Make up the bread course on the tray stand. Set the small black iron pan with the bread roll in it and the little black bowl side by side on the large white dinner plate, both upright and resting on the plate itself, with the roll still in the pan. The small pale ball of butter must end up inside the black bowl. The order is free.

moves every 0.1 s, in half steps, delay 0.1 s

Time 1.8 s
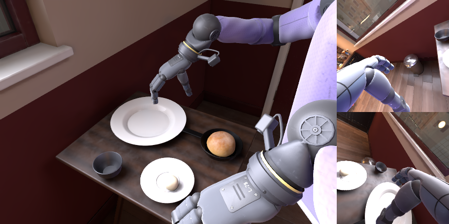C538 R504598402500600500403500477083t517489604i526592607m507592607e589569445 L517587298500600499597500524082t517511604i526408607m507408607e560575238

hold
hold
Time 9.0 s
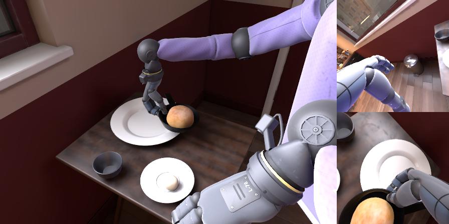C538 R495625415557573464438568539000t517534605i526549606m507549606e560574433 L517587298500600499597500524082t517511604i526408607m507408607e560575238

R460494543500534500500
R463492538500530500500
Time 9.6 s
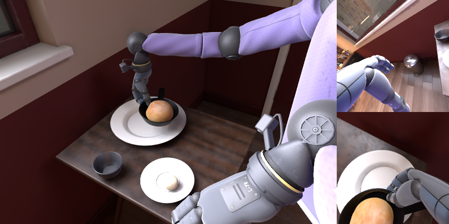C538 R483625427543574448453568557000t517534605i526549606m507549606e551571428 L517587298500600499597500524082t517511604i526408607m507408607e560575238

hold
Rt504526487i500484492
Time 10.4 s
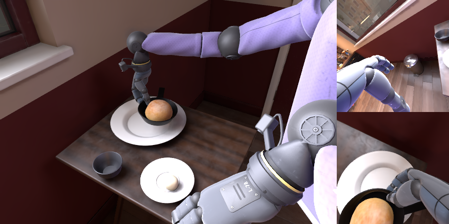C538 R483625427543573447454568557000t517535605i526549606m507549606e551571428 L517587298500600499597500524082t517511604i526408607m507408607e560575238

R505514495
R507532493
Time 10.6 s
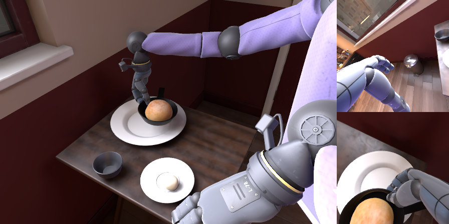C538 R483625427542573447454568557000t517535605i526549606m507549606e551571428 L517587298500600499597500524082t517511604i526408607m507408607e560575238

R509536493502500500500
R505530493507500503500
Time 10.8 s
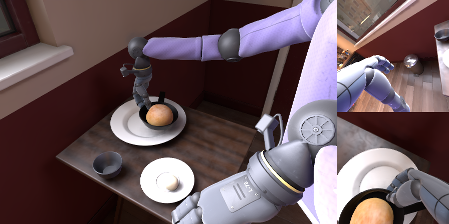C538 R483630426543573447454568557000t517535605i526549606m507549606e551573427 L517587298500600499597500524082t517511604i526408607m507408607e560575238

R503526495511498506500
R502522498513498508500
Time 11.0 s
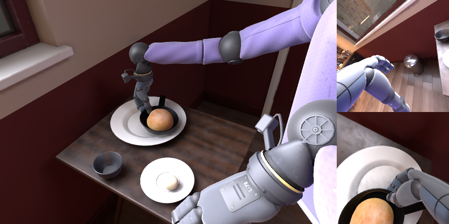C538 R483634426541576450453565560000t517535605i526549606m507549606e552574427 L517587298500600499597500524082t517511604i526408607m507408607e560575238

R502518498513500508500
R501516496511500508500t503520491i500488494m500493497
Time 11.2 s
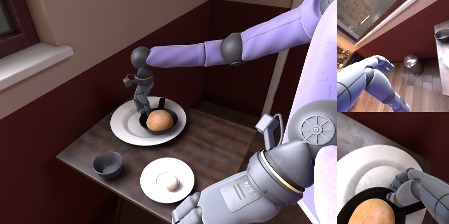C538 R483637426539580454450560563000t517536605i526549606m507549606e553576427 L517587298500600499597500524082t517511604i526408607m507408607e560575238

R504508497t501506498i500496498m500498499
Rt500498500i500501500m500501500
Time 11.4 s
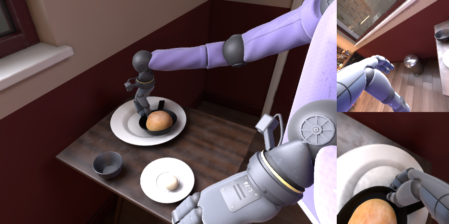C538 R483639426537583457449556565000t517536605i526549606m507549606e555577427 L517587298500600499597500524082t517511604i526408607m507408607e560575238

Rt500496500i500503499m500503499
Rt500494500i500504499m500504499
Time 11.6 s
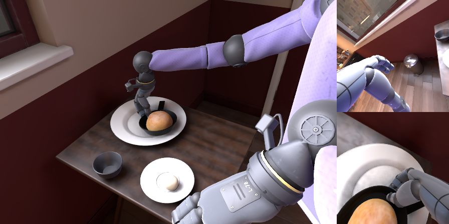C538 R483639426537583457449556565001t517534605i526551607m507551607e555577427 L517587298500600499597500524082t517511604i526408607m507408607e560575238

Rt500491500i500505500m500505500
Rt500494500m500502500
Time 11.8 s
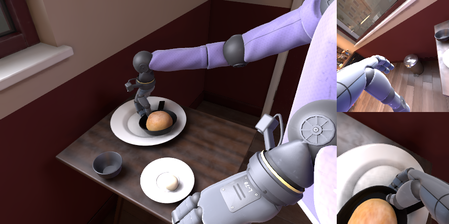C538 R483639426537583457449556565006t517531605i526553606m507553606e555577427 L517587298500600499597500524082t517511604i526408607m507408607e560575238

Ri500500501m500500501
hold
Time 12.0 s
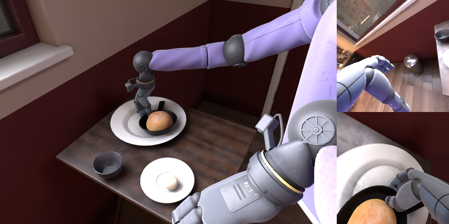C538 R483639426537583457449556565013t517527605i526555606m507555606e555577427 L517587298500600499597500524082t517511604i526408607m507408607e560575238

hold
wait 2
R500498500
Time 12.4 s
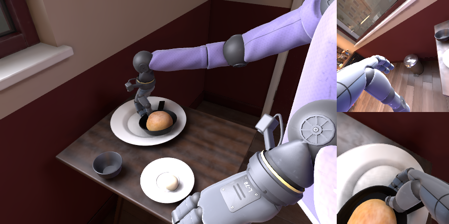C538 R483639426537583457449556565012t517527605i526554607m507554607e555577427 L517587298500600499597500524082t517511604i526408607m507408607e560575238

hold
hold
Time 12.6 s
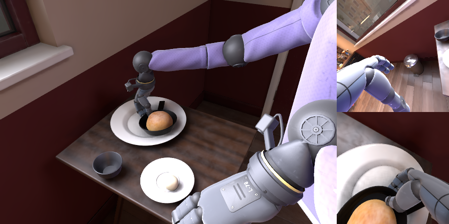C538 R483639426537583457449556565012t517527605i526554607m507554607e555577427 L517587298500600499597500524082t517511604i526408607m507408607e560575238

hold
R495476507507500505500i500501500
R488454516511500508500t500496501i500503500m500503500
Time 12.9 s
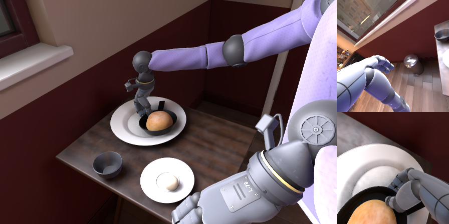C538 R483639426537583457449556565012t517527605i526554607m507554607e554577426 L517587298500600499597500524082t517511604i526408607m507408607e560575238

R490440514514492514500
R495434507517484520500t500494501i500506500m500506500
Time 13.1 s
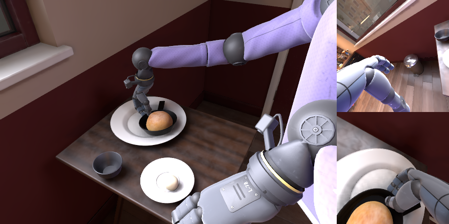C538 R481635428534585461447552567013t517526605i526555607m507555607e555575428 L517587298500600499597500524082t517511604i526408607m507408607e560575238

R502434500517478520500t500496500
R505438491517476520500t500496500i500504500m500504500
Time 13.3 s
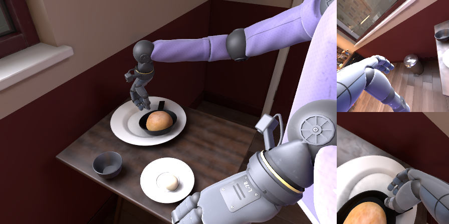C538 R480628429530590469440543567019t517523606i526557607m507557607e558573432 L517587298500600499597500524082t517511604i526408607m507408607e560575238

R511448476515474520500t500495500i500504500m500504500
R516458459513474518500i500504500m500504500
